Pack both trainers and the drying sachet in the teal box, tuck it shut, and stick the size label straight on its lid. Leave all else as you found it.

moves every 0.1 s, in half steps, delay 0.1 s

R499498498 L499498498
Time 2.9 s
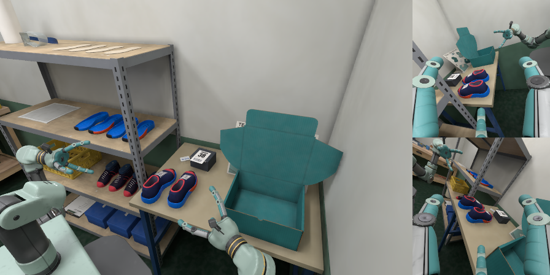C531 R496644374442507581581502558142t500418647i571541647m429541647e527693280 L369637432599507491492483402142t500582647i571459647m429459647e321699419

R499496498 L499494498
R499488498e501490502 L499488498e500490500
R500478496e500480500 L500476496e500480500
R500464496e500466500 L500464496e502466499
R500454496e500456500 L500454496e502456499
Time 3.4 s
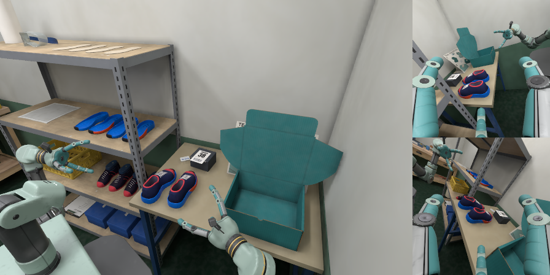C531 R496643374442507581581502558142t500418647i571541647m429541647e527692280 L369635432599507491492483402142t500582647i571459647m429459647e321697419

R498442496e502446504 L499442498e501446502
R499432498e504440505 L499432498e498438505
R499432498e504438505 L499432498e498436505
R501438497e502442504 L500438496e499442503
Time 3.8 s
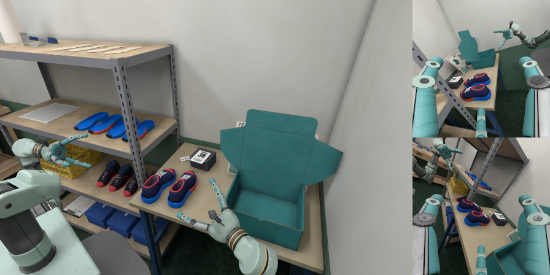C531 R496634374442507581581502558142t500418647i571541647m429541647e528684281 L369627432599507491492483402142t500582647i571459647m429459647e321689419

R501444497e501446502 L500444496e501446502
R500448496e498450501 L500446496e502450499
R498446496e498448501 L501446497e502448499
R498444496e498446501 L499444498e502446499
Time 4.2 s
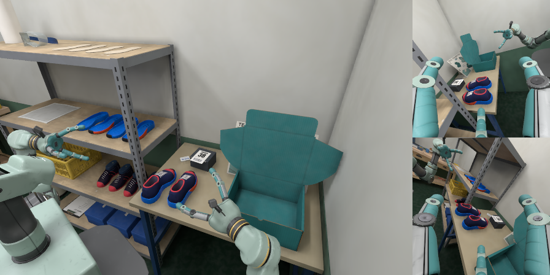C531 R496626374442507581581502558142t500418647i571541647m429541647e528674281 L369618432599507491492483402142t500582647i571459647m429459647e321679420

R499440498e501444502 L499442498e500444500
R499444498e501446502 L498442496e500446500
R499446498e501448502 L500444496e500448500
R501448497e498450501 L500448496e502450499
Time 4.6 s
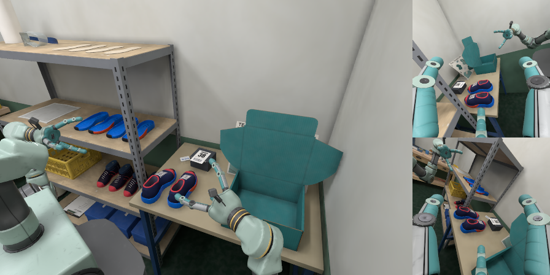C531 R496616374442507581581502558142t500418647i571541647m429541647e528665281 L369608432599507491492483402142t500582647i571459647m429459647e321670420

R500446496e498448501 L501446497e502448499
R500444496e498446501 L499444498e502446499
R498442496e500444500 L499442498e500444500
R499442498e501444502 L498442496e500444500
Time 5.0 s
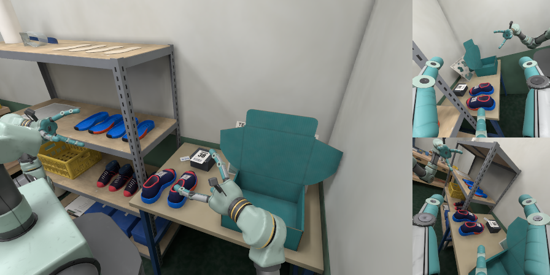C531 R496607374442507581581502558142t500418647i571541647m429541647e528656281 L369599432599507491492483402142t500582647i571459647m429459647e321662420

R499442498e501444502 L500440496e501444502
R501444497e499446503 L500444496e502446499
R500444496e498446501 L501442497e502446499
R500442496e498444501 L501442497e502444499
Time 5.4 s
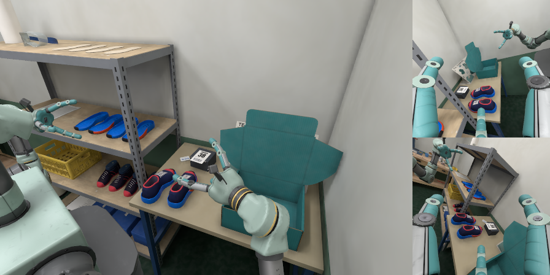C531 R496598374442507581581502558142t500418647i571541647m429541647e528647281 L369590432599507491492483402142t500582647i571459647m429459647e321652420

R498442496e500444500 L498442496e500444500
R498446496e498448501 L498446496e501448497
R498456496e496454497 L498456496e503456492
R501468497e495466498 L501466497e504468494
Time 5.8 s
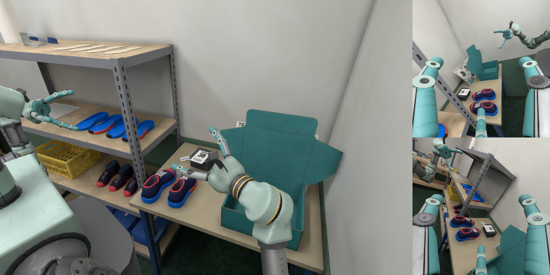C531 R496588374442507581581502558142t500418647i571541647m429541647e528638281 L369581432599507491492483402142t500582647i571459647m429459647e321643420

R501480497e496478497
hold
hold
hold
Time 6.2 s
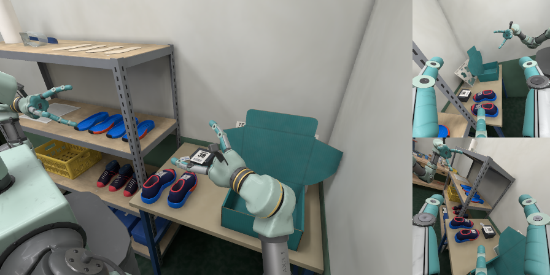C531 R496585374442507581581502558142t500418647i571541647m429541647e527633280 L369577432599507491492483402142t500582647i571459647m429459647e321639418

L498494496
Le477496485
Le456494470
Le444492458
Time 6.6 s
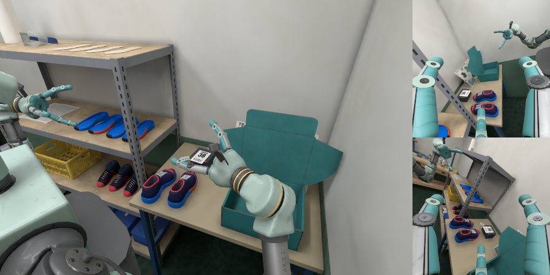C531 R496585374442507581581502558142t500418647i571541647m429541647e527633280 L369577432599507491492483402142t500582647i571459647m429459647e321639418

Le440488456
R498496496 Le442482455
Le441478453
Le444476454
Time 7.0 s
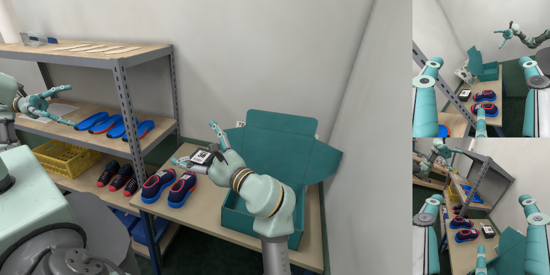C531 R496585374442507581581502558142t500418647i571541647m429541647e527633280 L369577432599507491492483402142t500582647i571459647m429459647e311637411

Le444472454
Le447468455
Le448462457
Le450462458
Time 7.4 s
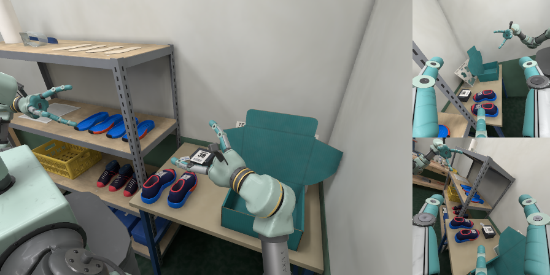C531 R496585374442507581581502558142t500418647i571541647m429541647e527633280 L369577432599507491492483402142t500582647i571459647m429459647e302633403

Le453460459
Le456456459
Le459454462
Le459450462
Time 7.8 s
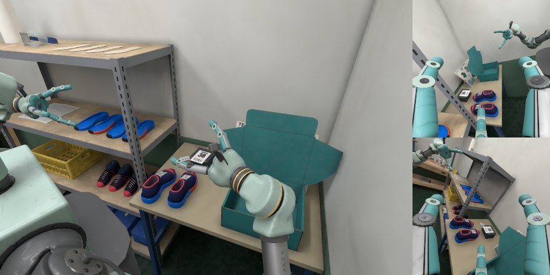C531 R496585374442507581581502558142t500418647i571541647m429541647e527633280 L369577432599507491492483402142t500582647i571459647m429459647e294626396

Le462448463
Le464446464
Le468444467
Le472448471
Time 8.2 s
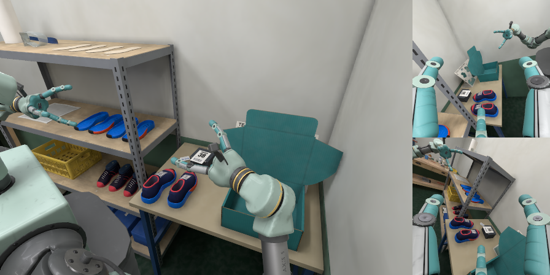C531 R496585374442507581581502558142t500418647i571541647m429541647e527633280 L369577432599507491492483402142t500582647i571459647m429459647e287618389

hold
hold
hold
hold
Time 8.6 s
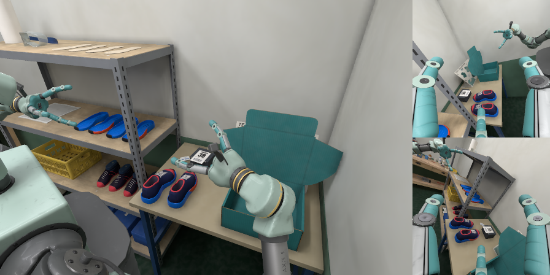C531 R496585374442507581581502558142t500418647i571541647m429541647e527633280 L369577432599507491492483402142t500582647i571459647m429459647e284612386

R498504510510500511500t500502500i498499500m502499500 L508508498487502495500t500497500i498501500m502501500e506516504
R494510523519498524500t500511500i491495500m509495500 L518520500471504490500t500489500i490506500m510506500e512534507
R490518538527494542500t500512500i490494500m510494500 L530532501451504482500t500488500i490506500m510506500e526566507
R488518548531492554500t500510500i491495500m509495500 L538540504440506478500t500496501i497502501m503502501e536584509
R488516553529486564500t500507499i491495499m509495499 L542542504432506475500t500490502i486508503m514508503
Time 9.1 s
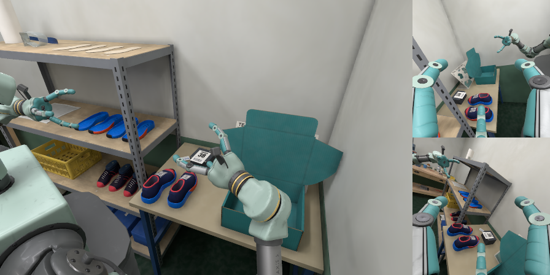C531 R495586377441494580580506559129t500428647i563536647m437536647e522641284 L371579432599501489490470405129t500572647i563464647m437464647e285616386

R488510553527482569500t500506500i491495500m509495500 L545544505428506475500t500501500i498501500m502501500
R486504549524476571500t500505500i491495500m509495500 L547544506425504479500t500501498
R486496545519474571500t500506500i490494500m510494500 L550544507423502480500t500503499i502499499m498499499
R484492541516470570500t500507500i490494500m510494500 L553546508422502482500t500488501i485508501m515508501
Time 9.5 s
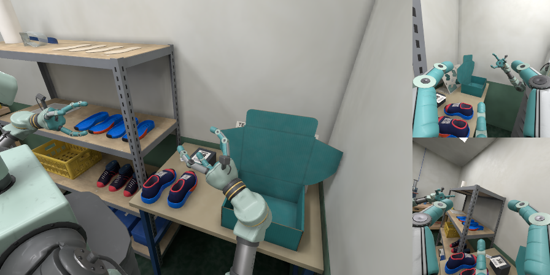C531 R493587386442460571568525569108t500436647i552530647m448530647e504659298 L379586434598482489480437425119t500570647i558467648m442467648e290628385

R486488540512466570500t500508500i490494500m510494500 L556550510421500485500t500499500i501499499m499499499e505518487
R487484537509462569500t500508500i496498500m504498500 L560556513421500490500t500501499e503510492
R489480537506460566500t500508500i496498500m504498500 L563562514421500494500m491495498e499500498
R488476535505458564500t500508500 L562566512421500499500e499494507
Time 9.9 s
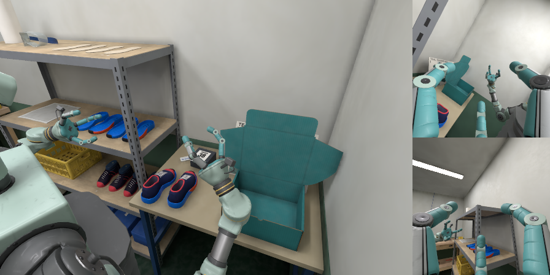C531 R491585393452433557540541582085t500445647i542524647m458524647e487666313 L388595436596470499473413459115t500567647i556468648m444468648e291632383

R489474532502456564500t500499500i496497500m504497500 L563570511421500503500e496486515
R488472530500454564500t500509499i484491497m516491497 L563576509421500507500e494478525
R490468529498452563500t500503499i497498499m503498499 L562578508423500511500
R490466529497452562500t500514498i489494497m511494497 L558580505423500516500
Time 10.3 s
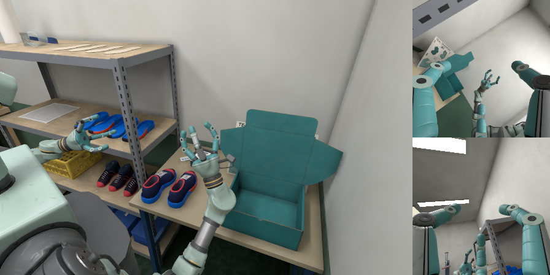C531 R490581399468417546502548588072t500451647i536521646m464521646e474667324 L398606439595473512472404502121t500569647i559465647m441466647e291631384

R492464529494450561500t500500501i508505501m492505501e450492538 L553582503424500517500
R493460526493450559500t500498501e468494525 L550582502423500520500
R494458525491450558500e489494514 L545582500424500522500
R496456524488450557500e497494513 L541580498425498524500
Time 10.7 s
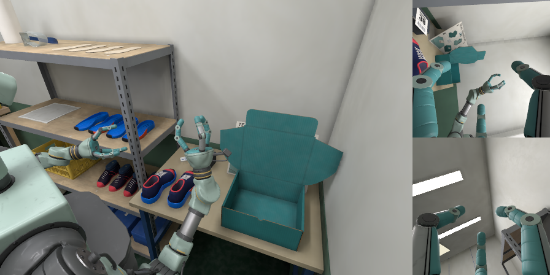C531 R489575404486410541461543581068t500457647i536521646m464521646e465666330 L408621441597488521480412544122t500569647i559465647m440465647e291624392

R498456523486450558500e500492513 L536578496426496527500
R498454523483450557500 L530574497426494530500
R500452522481450556500 L525570497426492532500
R503452523480454554500 L521566497428488531500
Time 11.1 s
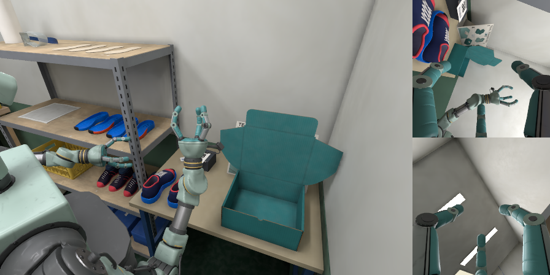C531 R489568409503411546428530562074t500455647i539523646m461523646e465665332 L414635441597512522490437577122t500569647i559465647m440465647e292614404

R504454522479456553500 L519562497430484530500
R505458520480464545500 L514550497437482526500
R505462515482468540500 L510538497445482525500e537450558
R507466514482472536500 L505530497451482522500e532458547
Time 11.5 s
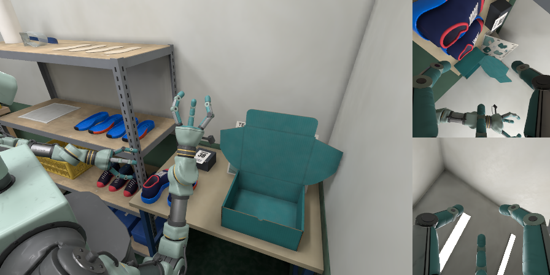C531 R489561414515420559408511538075t500455647i539523646m461523646e471661335 L417647441591536519491472595122t500569647i559465647m440465647e298603416

R507464514480472537500 L502526499452480521500e528476535
R508460516478472537500e550452533 L498526501451476522500e523498524
R511454519474470542500e551440544 L495526498448470526500
R516450523469468546500e548424557 L490528494444466527500
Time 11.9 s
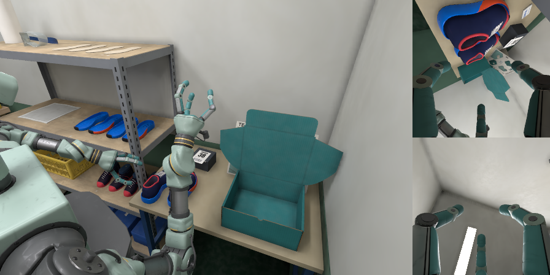C531 R491556418520431570403493522075t500455647i539523646m461523646e478656339 L418653442584552517481498598122t500569647i559465647m440465647e303599423

R520446528464468549500e542410571 L485528492443460530500
R524442531458470550500e535390581 L479526494444456532500
R527442533453472550500 L470522497448452535500
R531442536449474550500e545350574 L462520501452448535500
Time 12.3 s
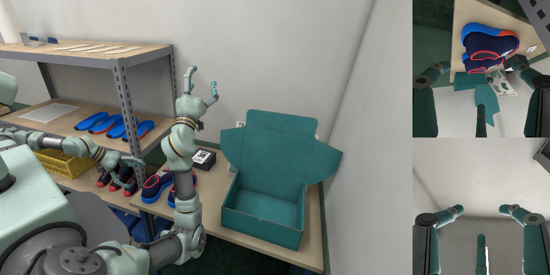C531 R494548423522452585405470508075t500455647i539523646m461523646e486642350 L415659442570570514459523588122t500569647i559465647m440465647e306604424

R536442538445480547500e559338556 L453514503458444536500
R544442539442486544500 L445510505462440536500
R544446536445490538500 L439502508467440536500
R540454532452494530500 L434496510470442535500
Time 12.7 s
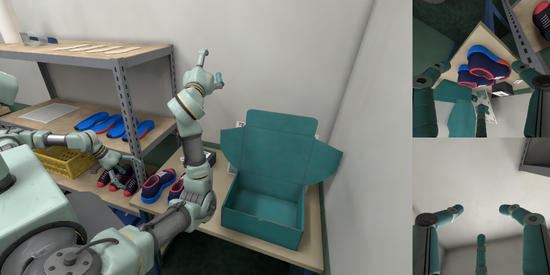C531 R499541430520480596414449507075t500455647i539523646m461523646e494617360 L409662442553584512433532567122t500569647i559465647m440465647e309607427

R528468520465496519500 L435492512477446529500
R516482510 L439488512481452525500
L453488508487462520500
hold
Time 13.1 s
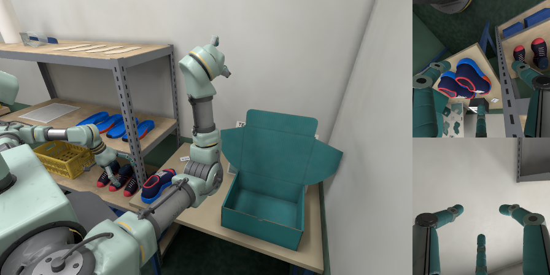C531 R505535436517510598423439519075t500455647i539523646m461523646e497597364 L397662445530595511409525532122t500569647i559465647m440465647e309603428

L488494499
hold
hold
L498498496500500500500
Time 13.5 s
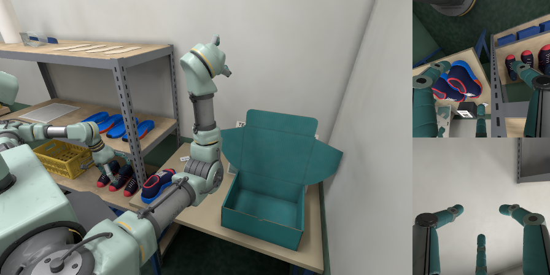C531 R506535436517511598423439520075t500455647i539523646m461523646e497596364 L393661446524596511405521523122t500569647i559465647m440465647e309601428

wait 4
R499496494 L500496496
R500494491 L502494495
R499494489
L500496496
hold
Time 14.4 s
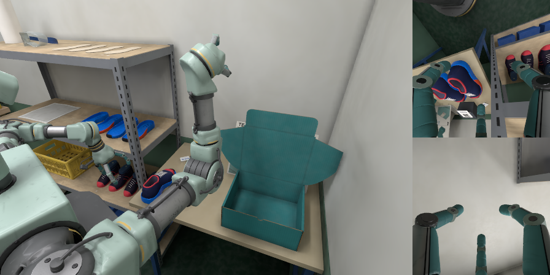C531 R506534435517511598423439520075t500455647i539523646m461523646e497596364 L393661445524596511405521522122t500569647i559465647m440465647e309601428

hold
hold
B501499499
B505494495
B512484487
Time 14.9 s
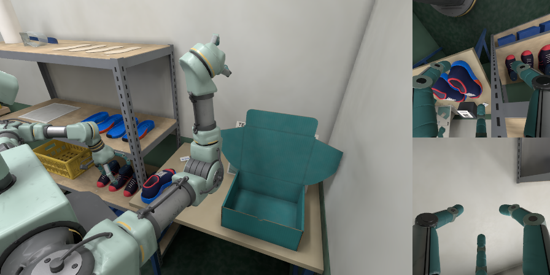C531 R506534435517511598423439520075t500455647i539523646m461523646e497596364 L393661445524596511405521523122t500569647i559465647m440465647e309601428

B521472478
B528462470
B534454464
B537449460
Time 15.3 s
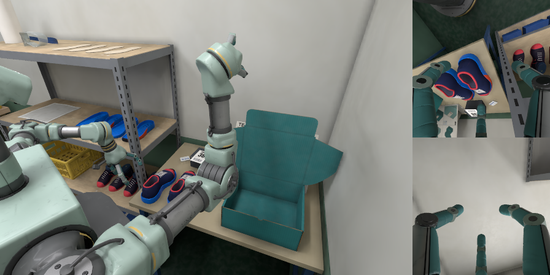C531 R523534428523511597424439524075t500455647i539523646m461523646e513596356 L411661444525596509407522528122t500569647i559465647m440465647e329603433

B539447459
B537448460
B534452462
B530459467
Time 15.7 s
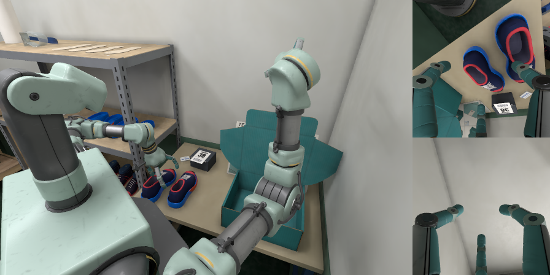C531 R565535409533511594428439533075t500455647i539523646m461523646e543596340 L455661439525597507410521538122t500569647i559465647m440465647e369601437

R488494497 B524468474
B517478483
B508489491
hold
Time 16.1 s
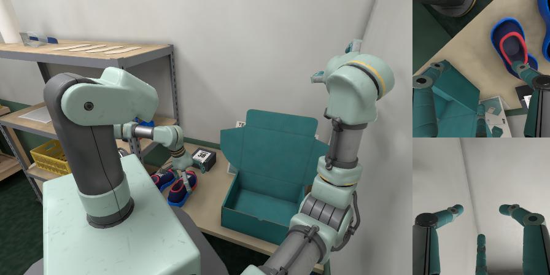C531 R589534393540511591431439538075t500455647i539523646m461523646e561596328 L482661431526597505413521545122t500569647i559465647m440465647e395600437

hold
hold
hold
hold
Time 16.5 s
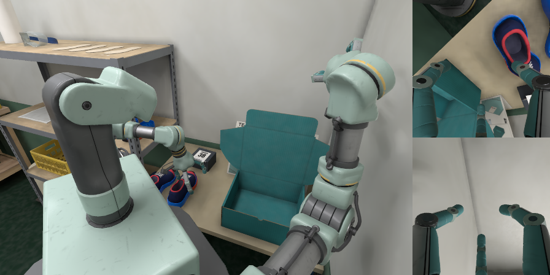C531 R587534394541510591430439538075t500455647i539523646m461523646e562596327 L481661432526596504414522546122t500569647i559465647m440465647e396600437

hold
hold
hold
hold
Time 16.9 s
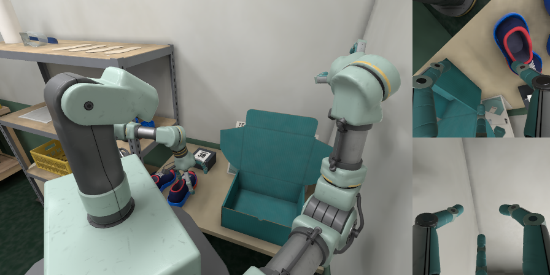C531 R590535393541511591431439539075t500455647i539523646m461523646e563596326 L483661432526596504414521546122t500569647i559465647m440465647e397601437

hold
hold
hold
R503498495 L496504511497502505500
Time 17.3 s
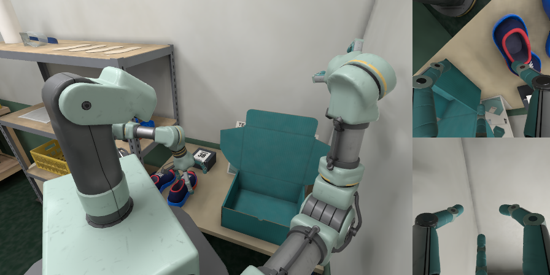C531 R588534394541511591431439539075t500455647i539523646m461523646e562596327 L482661432526596504414521546122t500569647i559465647m440465647e397601437

R500498494 L489514528495502510500
L475526548496498517500
L466534561501490520500
L461538565515484521500
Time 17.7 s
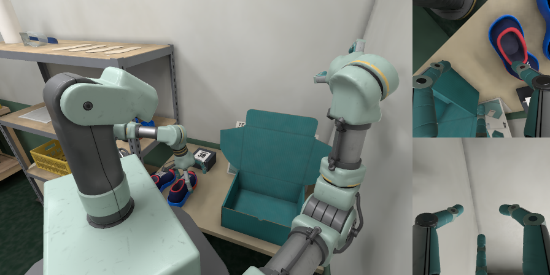C531 R589534393541511591431439539075t500455647i539523646m461523646e562596327 L481663436522598502413518546122t500569647i559465647m440465647e397602437

L464540563528480518500
L471534549532480512500
L478524535528484508500
L486512520518490506500
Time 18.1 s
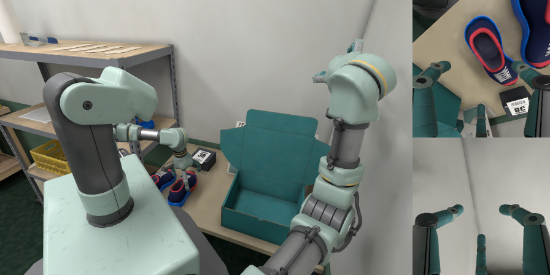C531 R588534394541511591431439539075t500455647i539523646m461523646e562596327 L475670447511598515408504538122t500569647i559465647m440465647e398604437

hold
hold
hold
L499496498502500499500
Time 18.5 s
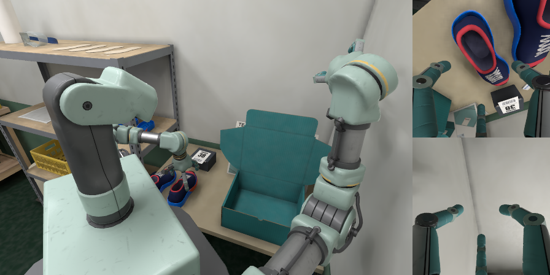C531 R589534394541511591431439539075t500455647i539523646m461523646e562596327 L473672450508597523406499534122t500569647i559465647m440465647e399605436

hold
hold
L499496496
L498508494
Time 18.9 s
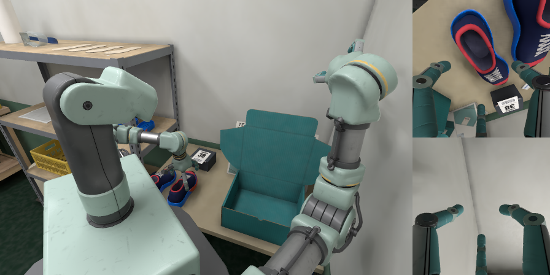C531 R589534394541511591431439539075t500455647i539523646m461523646e562596327 L473672450508597523406500534122t500569647i559465647m440465647e398605436

L493526495
L490548495
L490562495500498500500
L492568494
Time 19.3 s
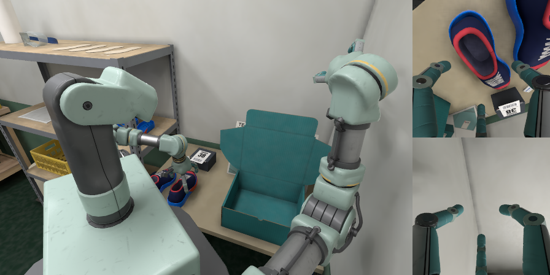C531 R589534394541511591431439539075t500455647i539523646m461523646e562596327 L472677450508597523406500534122t500569647i559465647m440465647e398606436

L495568494
L497564497
L499558498
L499544496
